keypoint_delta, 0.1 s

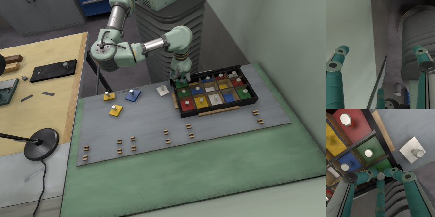R 30 593 523, 1 100 1, -64 0 77, 15, tips 0 -16 146, 14 8 146, -13 7 146. L 258 326 871, 23 91 33, -69 39 -61, 142, tips 0 82 147, 71 -41 147, -71 -41 147. Base. Camera 679, -9 85 52, 99 11 0

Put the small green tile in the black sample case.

R500507500490500511509500489t500507497i490494495m510494495 L500500500500500500500500500 B500500500
